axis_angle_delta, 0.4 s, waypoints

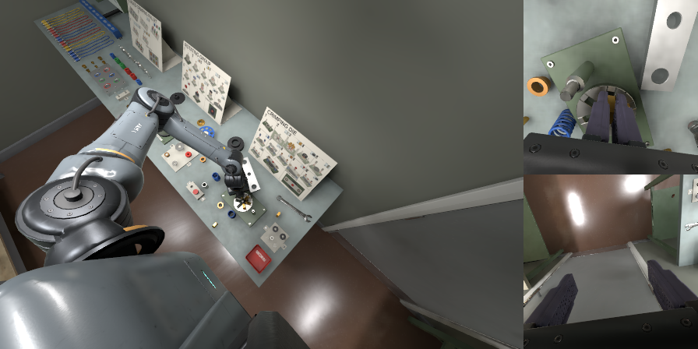R 355 -504 611, 0 0 -100, 0 100 0, 94. L 289 279 78, 0 0 -100, 87 -50 0, 11. Base. Head 45 69. Camera 200 40 930, 26 26 -93, 71 -71 0

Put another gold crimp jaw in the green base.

right position: 0.0 0.0 0.0
left position: 0.0 0.0 -1.8; rotation: -0.21 0.04 -0.98 0.4; gripper: 0.0
base: 0.0 0.0 0.0
head: -0.1 0.0
